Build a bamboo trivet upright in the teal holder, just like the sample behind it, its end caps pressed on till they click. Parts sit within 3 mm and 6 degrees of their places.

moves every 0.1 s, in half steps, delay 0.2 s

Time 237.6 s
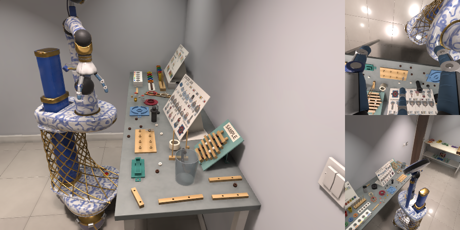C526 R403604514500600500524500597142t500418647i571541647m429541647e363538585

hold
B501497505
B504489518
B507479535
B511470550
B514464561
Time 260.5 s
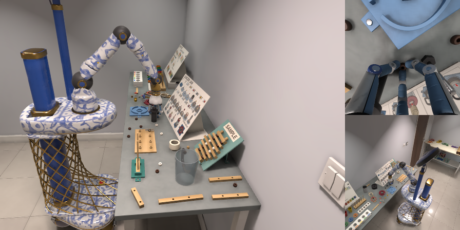C526 R481671589500600500584500554014t500486647i513508647m486508647e434543572

Rt500508496i489494494m510494494
Rm510495495
hold
hold
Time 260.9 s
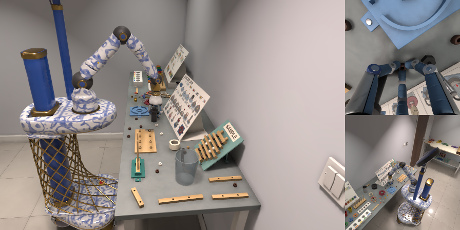C526 R481671589500600500584500554012t500486646i512507646m487507646e434543572

R500482500
R500456498
R496418494
R492392486500498500500
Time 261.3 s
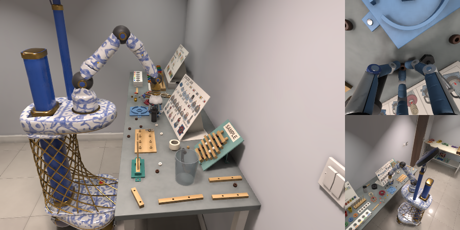C526 R481669589500600500584500554012t500486646i512507646m487507646e434542572

R484384466500492500500
R478394440500484500500
R478412410500480502500
R482430386498478502500
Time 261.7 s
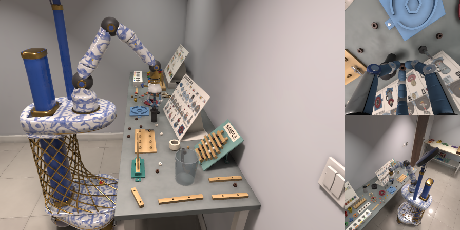C526 R479647584501600500582499557012t500486646i512507646m487507646e421532566

R488446374498478502500
R489456368498478502500m510497496
R491464364500480502500
R493468364500482502500
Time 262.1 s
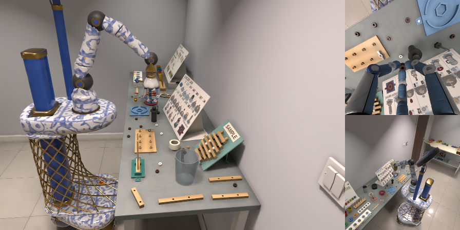C526 R475633560501600500572499569012t500486646i512507646m487507646e407526557

R497472364498484500500
R497474364498484500500
R497476364498486500500
R499480364498486502500
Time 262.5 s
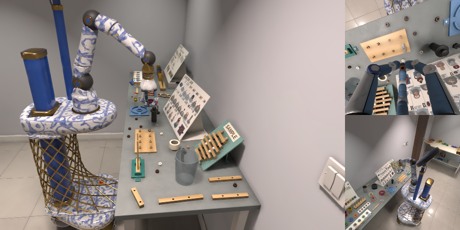C526 R474626528500600501561499579012t500486646i512507646m488507646e404525549

R499482364498486500500
R499484362498486500500
R497484362498486500500
R499488362498484500500
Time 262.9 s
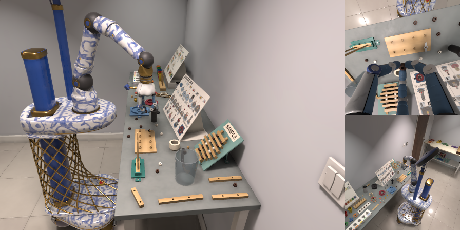C526 R473622503500600501554499584012t500486646i512507646m488507646e408527543

R499492362498484500500
R497496364498486500500m510495495
R497504368498486500500
R498508378498488498500
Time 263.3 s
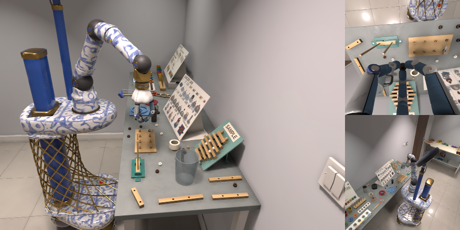C526 R472620474500600501544500590012t500486646i512507646m488507646e415533530

R500512404
R500510436
R502506470498500500500
hold
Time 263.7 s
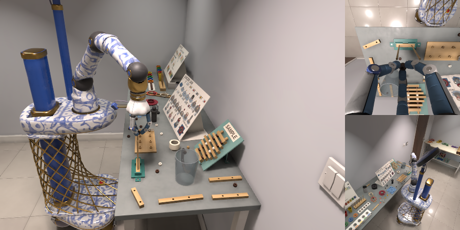C526 R471622451500600501538499592012t500486646i512507646m488507646e421544514

hold
hold
R500500500
hold
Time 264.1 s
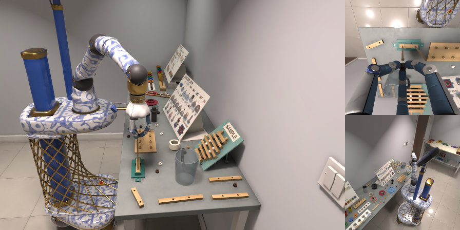C526 R472622449500600500538500593012t500486646i512507646m488507646e422546512

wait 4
R496512500
R492526498
R496526498
R502516500
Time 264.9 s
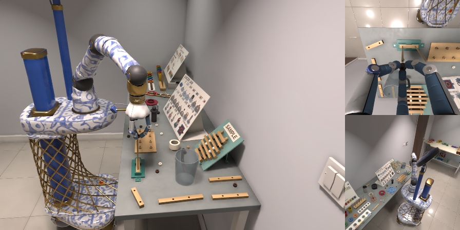C526 R471624448500600500538500592012t500486646i512507646m488507646e421546512

R502510502
R500508500
R498504500
hold
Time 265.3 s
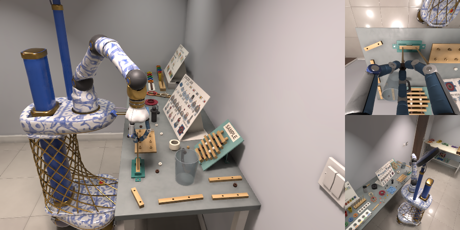C526 R471628448500600500538500592012t500486646i512507646m488507646e422547511

hold
hold
R500516500
R500532500
R502546500
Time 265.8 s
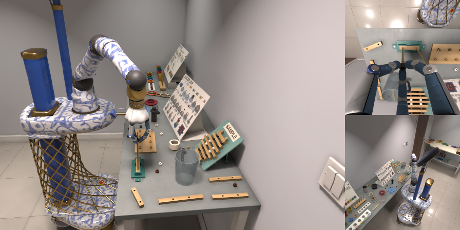C526 R471628448500600500538500592012t500486646i512507646m488507646e422547511

R500554500
R500558500
R500558500
R500550500
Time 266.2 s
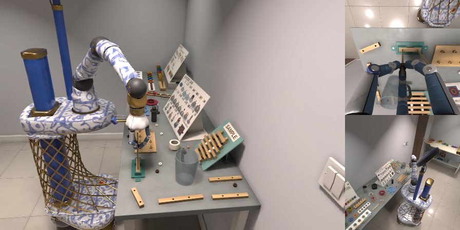C526 R471637448500600500538500592012t500486646i512507646m488507646e423549510

R500540498t500505498i492495496m508497496
R500522500t500502500i497498499m503499499
R500506500t500499500i501500500m499500500
Rt500499500i501501500m499501500
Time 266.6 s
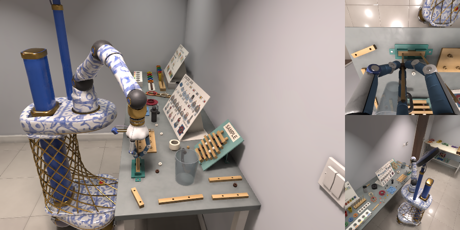C526 R471648448500600500538500592012t500486646i513507646m488507646e425552508

Rt500498499i501501499m498501499
R500500500t500498500i502501500m498501500
Rt500495500i504503500m496503500
Rm496502500
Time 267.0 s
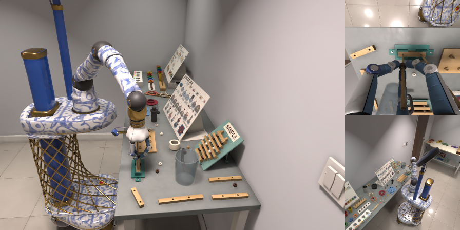C526 R471649448500600500538500592016t500484646i514508646m486508646e425553507

Rt500496500i503502500m496502500
hold
hold
hold
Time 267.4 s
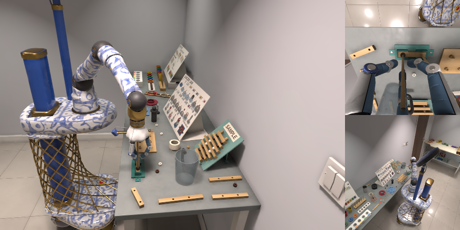C526 R471649448500600500538500592025t500479646i518511646m482510646e425553508

R500480500
R500456500
R498426500
R498408502
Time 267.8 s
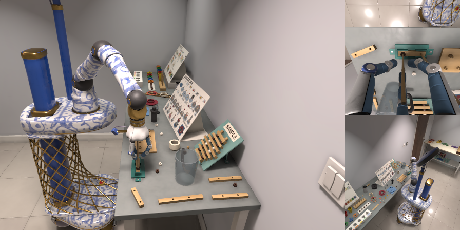C526 R471646448500600500538500592027t500479646i518511646m481511646e425552508

R500396502
R498402506
R492422522500504500500
R486446542500514500500t500496500i504502500m497502500
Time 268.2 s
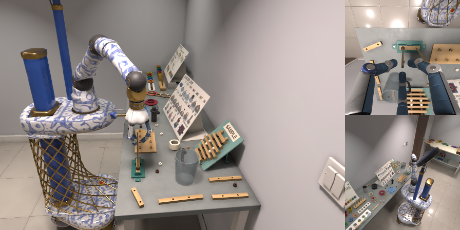C526 R471624449500600500538500592027t500479646i518511646m481511646e421546512

R476472572502532500500
R468496598502548500500
R464522610500554500500
R462542614500554502500
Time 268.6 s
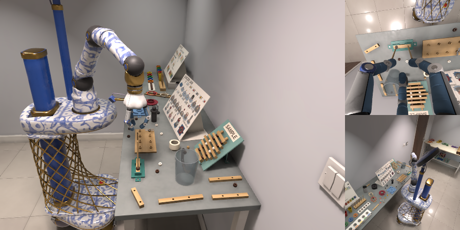C526 R466618463501600500557500582034t500475646i522513646m478512646e414535524

R464558612502550502500
R466564608502544500500
R468570606502542500500
R468574606502542500500
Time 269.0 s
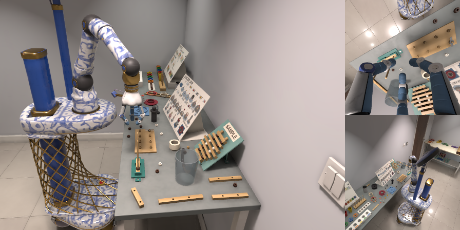C526 R459628486500600499582500557035t500475646i522513646m478513646e407527537

R468578602502542500500
R470580596502540500500
R474582590502536502500
R478578582502532502500
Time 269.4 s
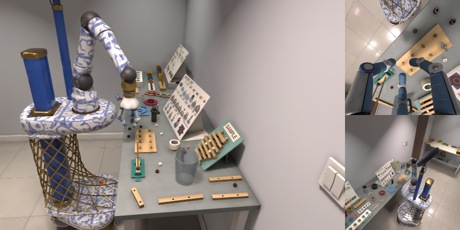C526 R453643505501600499594500533035t500475646i522513646m478513646e404526542

R484564560502522500500
R490544538
R496522518
hold
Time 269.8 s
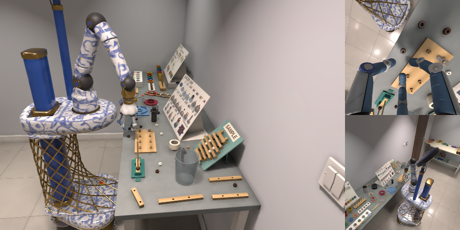C526 R449658520500600500599500514035t500475646i522513646m478513646e409527545

R498500500500500500500
hold
R500500500
R500502500t500502500i498499500m501499500
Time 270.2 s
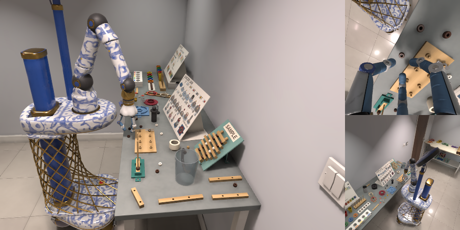C526 R449659522500600500599500514035t500475646i522513646m478513646e411528545

R496518502i498499499m502499499
R492536504t500505499i493496498m506496498
R492546504t500499500i501500500m500500501
R494544504t500502499i497498499m503499499
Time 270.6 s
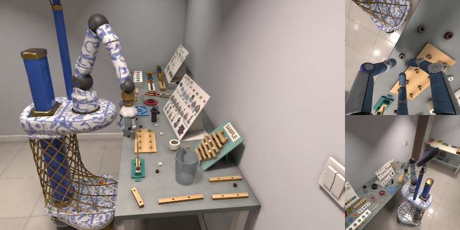C526 R448663522500600500599500514030t500477646i520512646m480512645e414529543

R496536502t500500501i501501502m499501502
R498528502t500502500i498499500m502499500
R500516500t500504499i495497498m505497498
Rt500499501i501500501m499500501
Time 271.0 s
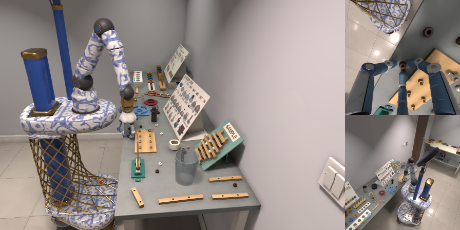C526 R447671523500600500599500514028t500478646i519511646m481511646e420533540

Rt500503501i498499501m502499501
Rm501499502
Rt500503501i498499501m502499501
Rt500504500i497498500m503498500
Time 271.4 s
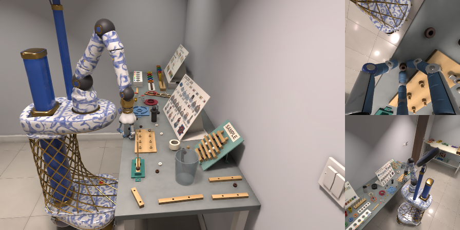C526 R447671523499600500599501514022t500480646i516509646m484509646e420533540

Rt500505500i496498500m504498500
hold
Rt500504501i497498501m503498501
Rt500501499i498499499m502499499
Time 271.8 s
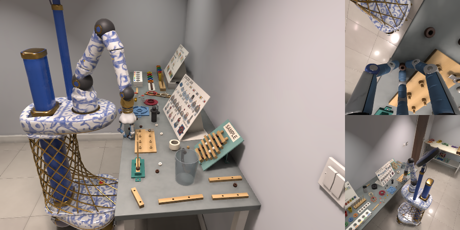C526 R447671523500600500599500514015t500484646i514508646m487508646e420533540

Rt500504498i494497497m506497497
Rt500507496i490495494m510495494
Rt500508496
Rm509495495
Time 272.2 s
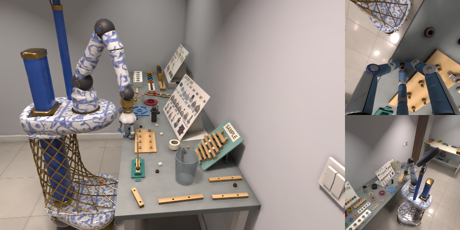C526 R447671523500600500599500514014t500485646i513507646m487507646e420533540

Ri491495495
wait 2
R500486500e490492512
R502464498e472482522
R504436488
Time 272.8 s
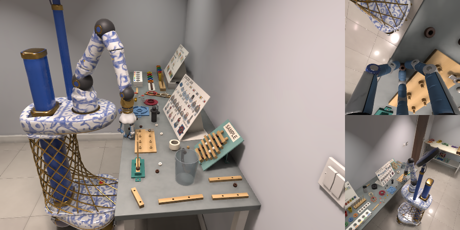C526 R447671523500600500599500514012t500485645i512507645m488507645e420533540

R508414470500498500500
R514408446500488500500
R520410426500476500500
R526412412500464502500
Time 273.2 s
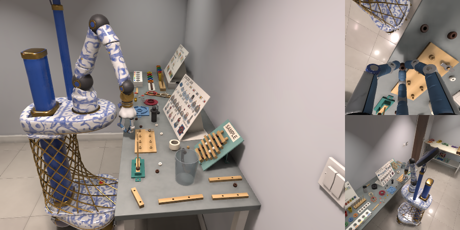C526 R448659520500600500599500514012t500485645i512507645m488507645e411528545

R528414406500454502500
R532418402500444500500
R534422400498438500500
R538430398498432500500
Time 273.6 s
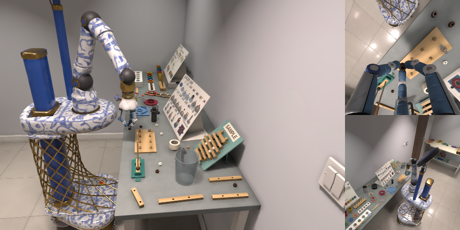C526 R453641503500600500593500537012t500485645i512507645m488507645e404526543

R544438396498428500500
R550454396498430500500
R550470402498438500500
R542488424500460500500
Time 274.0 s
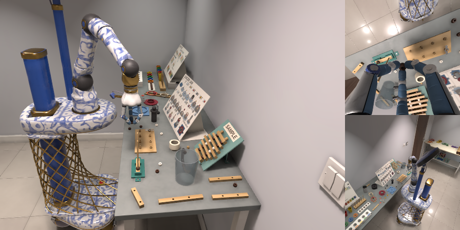C526 R461626482500600500565500576012t500485645i512507645m488507645e408529535

R530500448500480500500
R516502474
R506500492498498498500
hold
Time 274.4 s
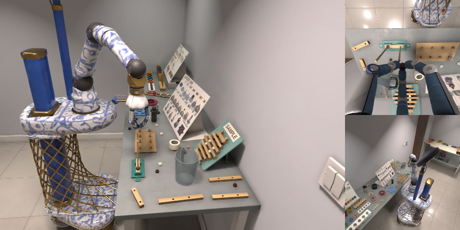C526 R469622465499600501538500592012t500485645i512507645m488507645e417537523

hold
hold
hold
R500500500
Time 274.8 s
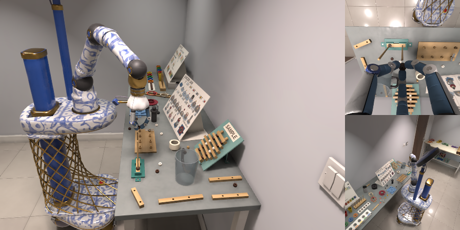C526 R470622465500600500538500593012t500485645i512507645m488507645e417537523

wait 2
R494516498
R490528498
R494526498
R500516500
R502512500
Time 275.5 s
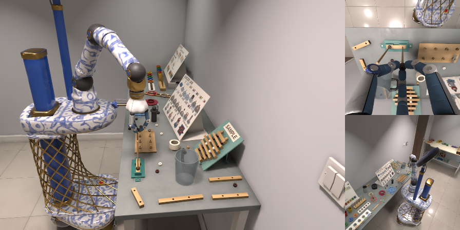C526 R469626464500600500538500593012t500485645i512507645m488507645e417537523

R500508500i491494495m510496495
hold
hold
hold
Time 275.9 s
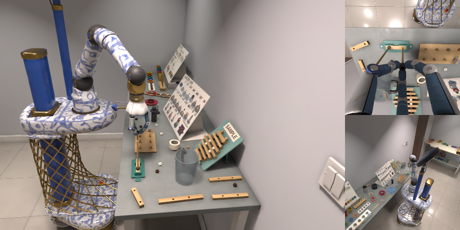C526 R469628464500600500538500593012t500485645i513507645m488507645e417538522

R500514500
R500532500
R502548500
R500556500
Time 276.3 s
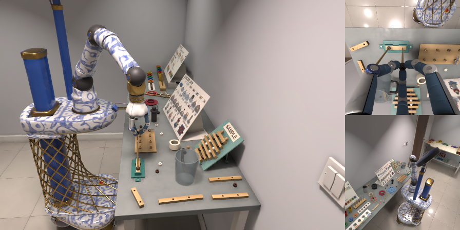C526 R469630464500600500538500593012t500485645i513506645m488507645e418538522

R500558500
R500556500
R500550500
R500540500t500505498i493497497m507496497
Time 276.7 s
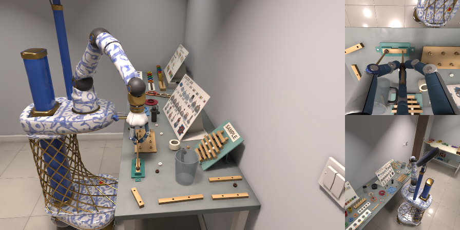C526 R469643464500600500538500593012t500485645i513506645m488507645e421542518

R500522500t500502499i497499499m502499499
Rt500499500i501500500m499500500
Rt500499500i501500500m499501500
Rt500498500i502501500m499501500
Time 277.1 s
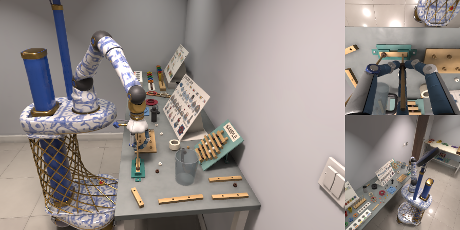C526 R469649464500600500538500593014t500485646i513507646m488507646e422544517

Rt500498500m498501500
Rt500496500i503502500m497502500
Ri503502500m496502500
Rt500497500i503502500m496502500
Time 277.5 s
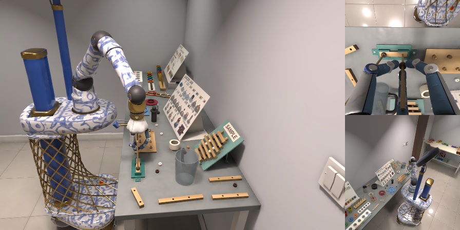C526 R469649464500600500538500593018t500482646i515508646m486508646e422544517

Rt500498500i503502500
Rt500498501m498501501
Ri501501501
hold
Rm499500500
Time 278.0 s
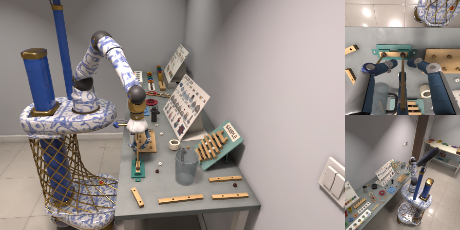C526 R469649464500600500538500593028t500478647i519510646m481511647e422543517

hold
R500496500
R500480500
R500456502
R500424502
R500402502
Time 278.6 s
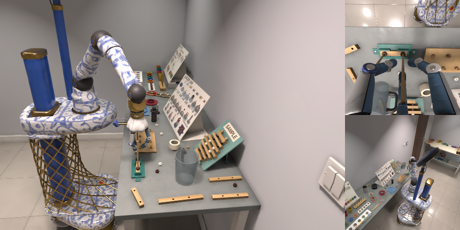C526 R469646464500600500538500593029t500478647i519511647m480511647e422543517

R498394506
R496400516
R492422546
R490446578
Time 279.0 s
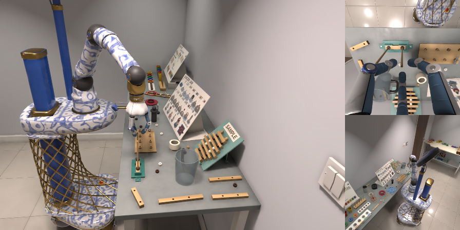C526 R469626465501600500538500593029t500478647i519511647m480511647e417537522

R486470608
R482488624t500498500i502502500m498501500
R481502632502504502500t500492500i507505500m493504500
R481510636502506502500t500492500i507505500
